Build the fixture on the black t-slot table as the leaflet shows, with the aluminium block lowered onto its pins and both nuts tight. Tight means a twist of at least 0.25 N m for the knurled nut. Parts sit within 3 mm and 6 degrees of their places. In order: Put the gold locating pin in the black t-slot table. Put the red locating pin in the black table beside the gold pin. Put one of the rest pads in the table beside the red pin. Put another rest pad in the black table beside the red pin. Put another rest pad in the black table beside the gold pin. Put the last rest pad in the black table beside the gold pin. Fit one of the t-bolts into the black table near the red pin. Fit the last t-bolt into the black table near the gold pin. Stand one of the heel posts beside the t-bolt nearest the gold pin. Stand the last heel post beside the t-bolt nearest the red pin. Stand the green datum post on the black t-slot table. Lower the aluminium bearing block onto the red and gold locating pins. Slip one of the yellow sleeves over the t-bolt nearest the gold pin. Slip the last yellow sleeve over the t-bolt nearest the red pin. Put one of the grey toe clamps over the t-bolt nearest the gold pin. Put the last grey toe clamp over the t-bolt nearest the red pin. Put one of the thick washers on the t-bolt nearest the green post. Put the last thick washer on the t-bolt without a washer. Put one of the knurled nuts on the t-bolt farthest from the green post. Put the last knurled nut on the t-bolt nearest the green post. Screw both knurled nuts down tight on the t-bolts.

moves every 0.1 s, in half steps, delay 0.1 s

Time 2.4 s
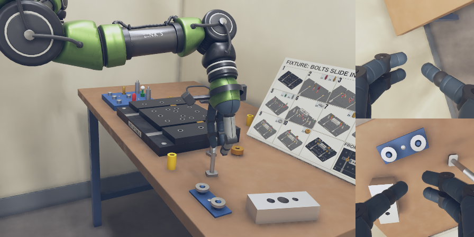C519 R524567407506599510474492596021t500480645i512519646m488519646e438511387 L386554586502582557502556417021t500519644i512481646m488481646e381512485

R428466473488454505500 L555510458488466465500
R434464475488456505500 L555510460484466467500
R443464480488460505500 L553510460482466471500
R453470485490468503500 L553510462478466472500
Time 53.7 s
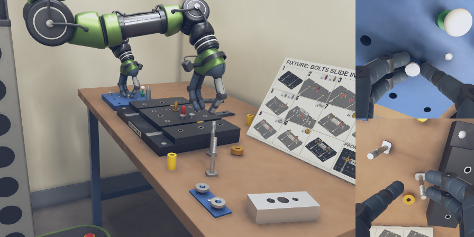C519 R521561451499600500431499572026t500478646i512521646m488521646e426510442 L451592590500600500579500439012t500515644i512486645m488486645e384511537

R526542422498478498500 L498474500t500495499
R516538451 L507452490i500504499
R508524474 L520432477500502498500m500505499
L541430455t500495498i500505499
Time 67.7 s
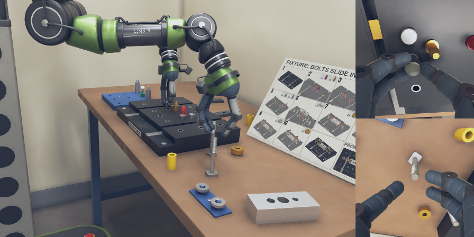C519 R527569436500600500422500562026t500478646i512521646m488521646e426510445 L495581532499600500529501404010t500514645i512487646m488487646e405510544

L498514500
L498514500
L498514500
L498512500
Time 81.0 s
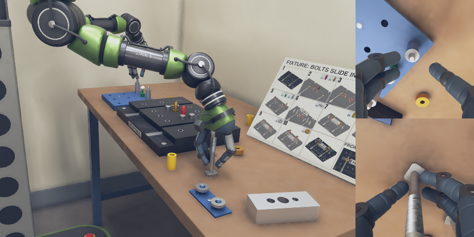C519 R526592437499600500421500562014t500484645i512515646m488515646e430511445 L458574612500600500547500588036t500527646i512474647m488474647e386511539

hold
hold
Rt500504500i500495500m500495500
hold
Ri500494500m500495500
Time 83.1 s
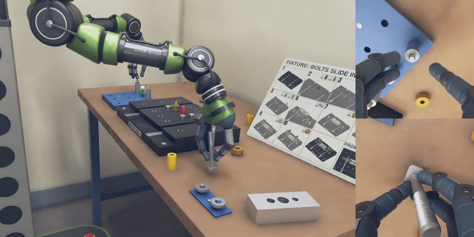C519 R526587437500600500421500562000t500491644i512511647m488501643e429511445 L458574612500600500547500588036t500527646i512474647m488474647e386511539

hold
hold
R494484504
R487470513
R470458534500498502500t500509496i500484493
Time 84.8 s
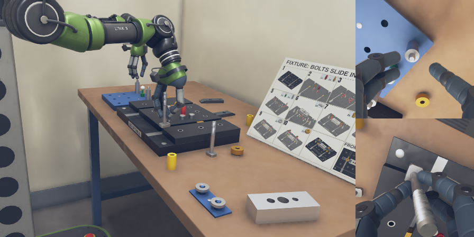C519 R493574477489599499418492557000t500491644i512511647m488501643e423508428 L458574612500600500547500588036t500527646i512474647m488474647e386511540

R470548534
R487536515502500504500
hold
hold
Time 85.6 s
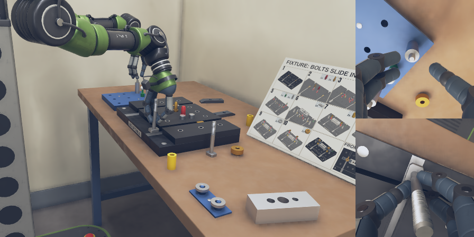C519 R486582485486599499418489557000t500491645i512511647m488501643e427509428 L458574612500600500547500588036t500527646i512474647m488474647e386511539

R492512497501502486500
R492514497501502488500
R498510500
R506504504500502496500
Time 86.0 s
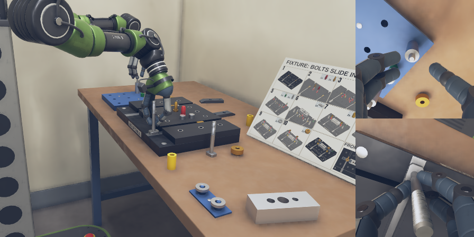C519 R486584485493600500418494558000t500491645i512511647m488501643e427509426 L458574612500600500547500588036t500527646i512474647m488474647e386511539

R514500507
R519500509
R521500512
R521500512
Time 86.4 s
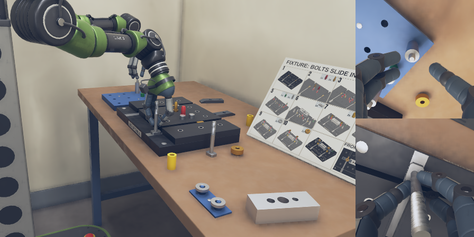C519 R488584486494600500419495558000t500491645i512511647m488501643e428509427 L458574612500600500547500588036t500527646i512474647m488474647e386511539

R515500509
hold
hold
hold
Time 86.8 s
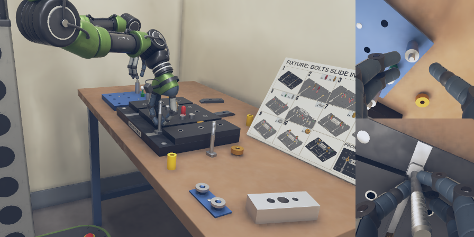C519 R490584487494600500419495558000t500491645i512511647m488501643e429510430 L458574612500600500547500588036t500527646i512474647m488474647e386511539

hold
R510500503
R521500510
R535500517
R544500523
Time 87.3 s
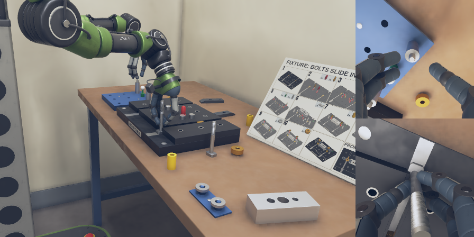C519 R492584488494600500419495558000t500491645i512511647m488501643e430510431 L458574612500600500547500588036t500527646i512474647m488474647e386511539

R554500528
R560498530
R564498533
R564498533
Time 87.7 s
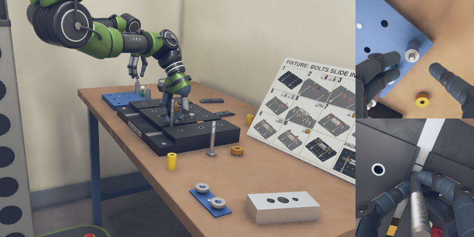C519 R501584493493600500419495558000t500491645i512511647m488501643e434511438 L458574612500600500547500588036t500527646i512474647m488474647e386511539

R562500532t500508496i500482491
R560500530
R554500528
R548498524
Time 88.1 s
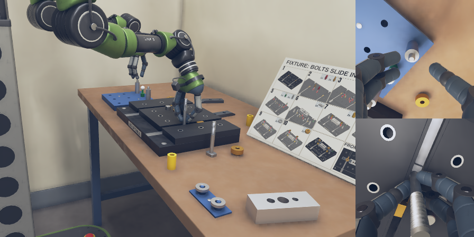C519 R511584498493600500419495558000t500491645i512510647m488501643e441512446 L458574612500600500547500588036t500527646i512474647m488474647e386511539

R537498519
R527498514
R516500507
hold
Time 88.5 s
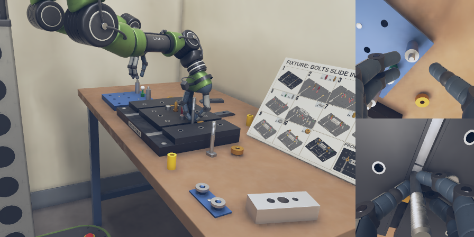C519 R517584501493600500419495558000t500490645i512510647m488500643e446511451 L458574612500600500547500588036t500527646i512474647m488474647e386511539

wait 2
Rt500507498i500487495
Rt500502499i500495498m500499500
Rt500499500i500501500m500501500
Rt500498500i500502500m500502500
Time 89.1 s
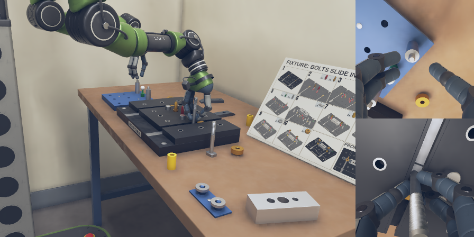C519 R518584502494600500419495558000t500489645i512512647m488501643e447511452 L458574612500600500547500588036t500527646i512474647m488474647e386511539

Rt500497500i500503500m500504500
Rt500496500i500503499m500505500
Rt500490500i500510499m500515502
Rm500516503
Rt500493501i500506500m500513503
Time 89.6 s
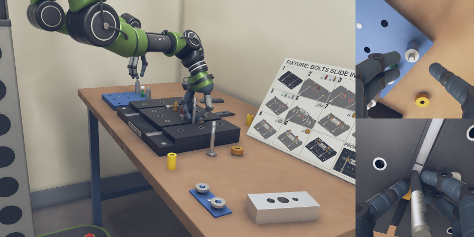C519 R518584502494600500419495558015t500482645i512518646m488510644e447511452 L458574612500600500547500588036t500527646i512474647m488474647e386511539

Rm500508502
Ri500499500
hold
R498494500
R498476500
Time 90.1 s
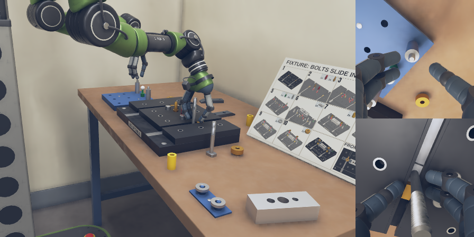C519 R518584502494600500419495558026t500478646i512522646m488521647e447511452 L458574612500600500547500588036t500527646i512474647m488474647e386511539

R498452500
R498420498
R498396496
R503382488500506500500
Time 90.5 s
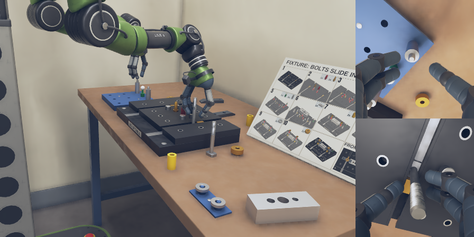C519 R518578502494600500419495558026t500478646i512521646m488521647e447511451 L458574612500600500547500588036t500527646i512474647m488474647e386511539

R506384478498514500500
R511418461498528498500
R516458447498538498500
R521492435498546498500
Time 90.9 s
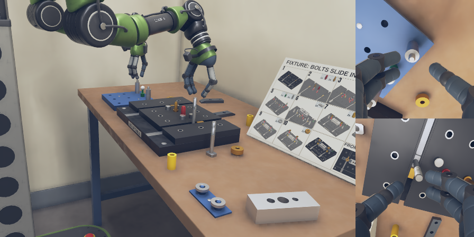C519 R519562500494600500421496561026t500478646i512521646m488521647e446511451 L458574612500600500547500588036t500527646i512474647m488474647e386511539

R523506431498550498500
R523510429496550496500
R521510429496550496500
R521512429496550496500
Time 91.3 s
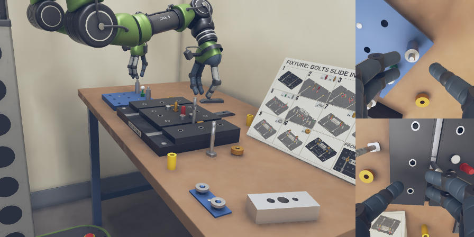C519 R523560489496600501442497581026t500478646i512521646m488521647e447511450 L458574612500600500547500588036t500527646i512474647m488474647e386511539

R521512429498550496500
R523512429498550496500
R523510431498550496500
R521512433498548496500
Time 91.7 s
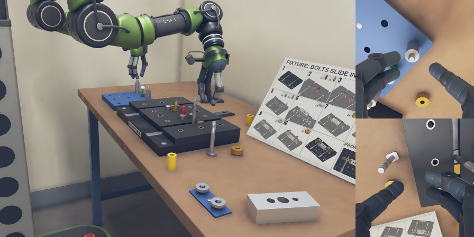C519 R526562477498600500466499594026t500478646i512521646m488521647e448511449 L458574612500600500547500588036t500527646i512474647m488474647e386511539

R518518439500544496500
R514530451500534498500
R510538467500524498500
R503532482
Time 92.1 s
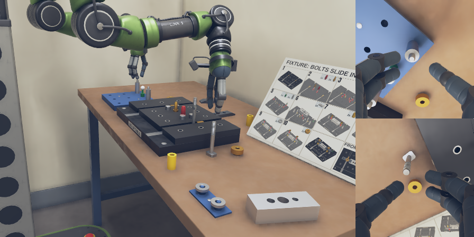C519 R530564468500600501489499599026t500478646i512521646m488521647e449511449 L458574612500600500547500588036t500527646i512474647m488474647e386511539

R501518492
hold
hold
hold
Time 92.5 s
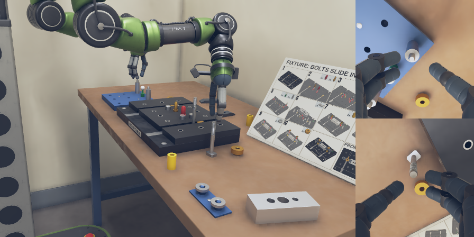C519 R531569465501600500497500600026t500478646i512521646m488521647e450511449 L458574612500600500547500588036t500527646i512474647m488474647e386511539

R496518498t500502500m500499500
R496538496498500502500t500505498i500497499m500496499
R494564496t500504500i500497500m500497500
R498580498t500503499i500498500m500498499
R498588500t500507498i500495499m500495499
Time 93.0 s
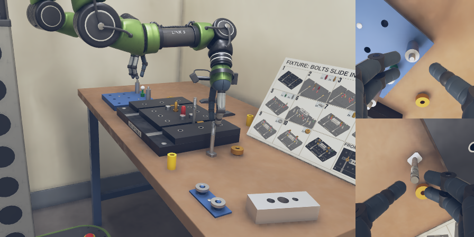C519 R530574465500600500497500600020t500481645i512519646m488518646e450511449 L458574612500600500547500588036t500527646i512474647m488474647e386511539

R498586500t500501500i500500501m500499500
R498570500t500504499i500497499m500496499
R496554498t500497502i500500501m500501501
R498532498t500497501
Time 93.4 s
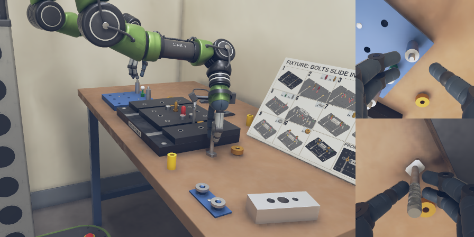C519 R530588465499600499497501600015t500485644i512517646m488516646e453511450 L458574612500600500547500588036t500527646i512474647m488474647e386511539

hold
hold
hold
R498498500
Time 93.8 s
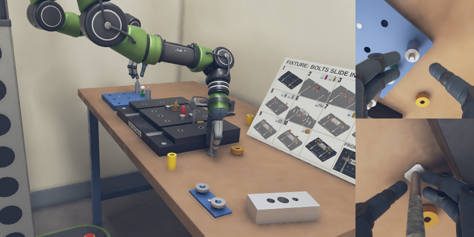C519 R530592465500600499497501600018t500482645i512517647m488517647e454511451 L458574612500600500547500588036t500527646i512474647m488474647e386511539

hold
Rt500505500i500495500m500495500
hold
Ri500494500m500495500
Rt500505500i500494500m500495500
Rt500505500i500494500m500495500
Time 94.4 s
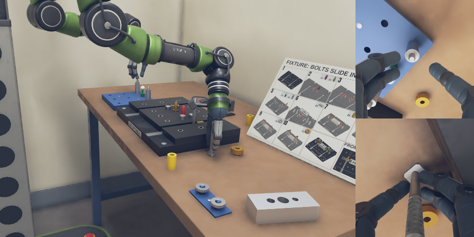C519 R530592465500600499497501600008t500487645i512512647m488512647e454511451 L458574612500600500547500588036t500527646i512474647m488474647e386511539

Rt500505500i500500499m500495500
Rt500499500m500495500
Rt500504498i500494498m500498499
Rt500508496i500489496m500495497
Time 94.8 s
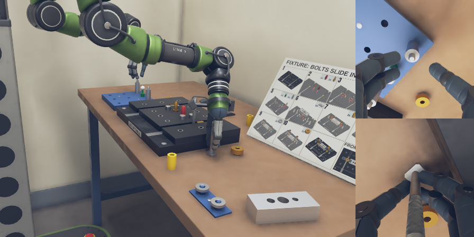C519 R530592465500600499497501600004t500488646i512512647m488506647e454511451 L458574612500600500547500588036t500527646i512474647m488474647e386511539

Rt500513494i500485495m500493496
Rt500513494
Rm500496498
R498494500i500485494
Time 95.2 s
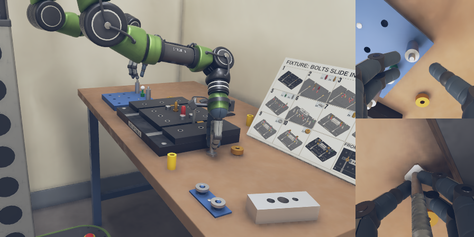C519 R530592465500600499497501600000t500491644i512511647m488501644e454511451 L458574612500600500547500588036t500527646i512474647m488474647e386511539

R498486500t500510495
R498478498
R500470498
R498472498
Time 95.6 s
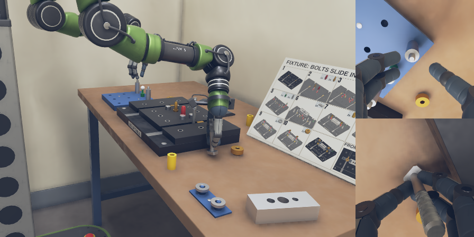C519 R530590465500600499497501600000t500492644i512512648m488501643e453511451 L458574612500600500547500588036t500527646i512474647m488474647e386511539

R498480500
Rt500509496i500483493
hold
hold
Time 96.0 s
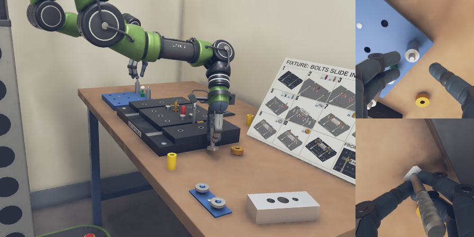C519 R530587465500600499497501600000t500492644i512512648m488501643e452511450 L458574612500600500547500588036t500527646i512474647m488474647e386511539

R498476500
R496456502500498500500
R483434515500492500500
R464428531500482502500
R442442552500470504500
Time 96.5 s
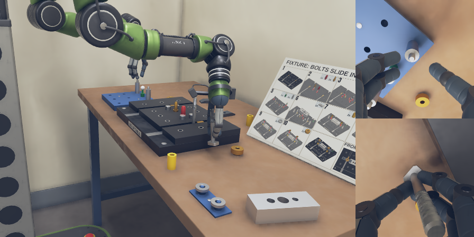C519 R530582466500600499495501600000t500492644i512512648m488501643e451511450 L458574612500600500547500588036t500527646i512474647m488474647e386511539

R425466569500460506500
R416486578500454506500
R412494582499452508500
R410496584499452508500
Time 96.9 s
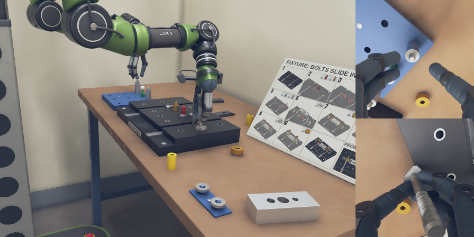C519 R519574475498600499476501597000t500492644i512512648m488501643e444512447 L458574612500600500547500588036t500527646i512474647m488474647e386511539

R410496584501452508500
R410498584501452508500
R410498584503452508500
R410498586503452508500
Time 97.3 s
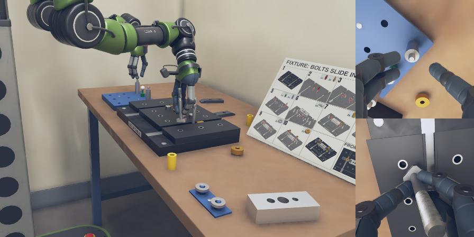C519 R505574489494600497451500587000t500492644i512512648m488501643e440512444 L458574612500600500547500588036t500527646i512474647m488474647e386511539

R410498586503452508500
R410498586503452508500t500508497i500482492
R410498586503452510500
R410498584505452510500
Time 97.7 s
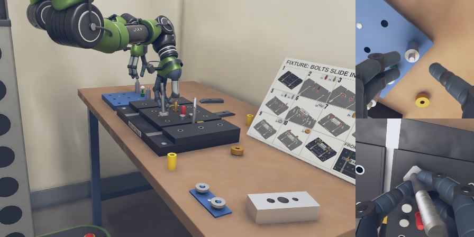C519 R491574503492600496430497571000t500492644i512511648m488501643e440512443 L458574612500600500547500588036t500527646i512474647m488474647e386511539

R412498586505452510500
R412496586505452510500
R412498586505452510500
R416512576505456508500
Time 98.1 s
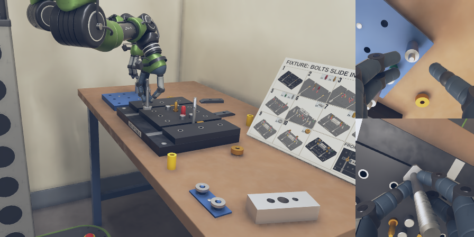C519 R476574516488599495414492550000t500491645i512511648m488501643e441512446 L458574612500600500547500588036t500527646i512474647m488474647e386511539

R427526567505462508500
R451540547504474506500
R472544526
R487534509502494502500
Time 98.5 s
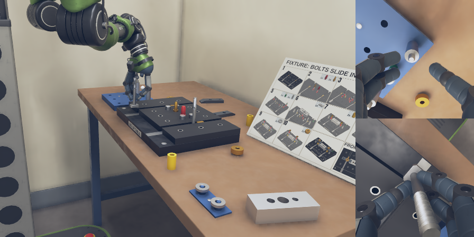C519 R464577528485599493405488530000t500491645i512511648m488501643e442511452 L458574612500600500547500588036t500527646i512474647m488474647e386511539

hold
hold
hold
hold
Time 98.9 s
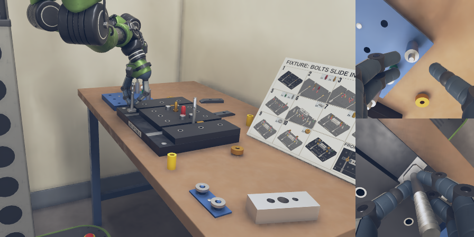C519 R463581529484599494405487527000t500491645i512511648m488501643e442511453 L458574612500600500547500588036t500527646i512474647m488474647e386511539

R498504498502500496500
R496510498505500490500
R494516496507500488500
R494516496505502490500
R500512498
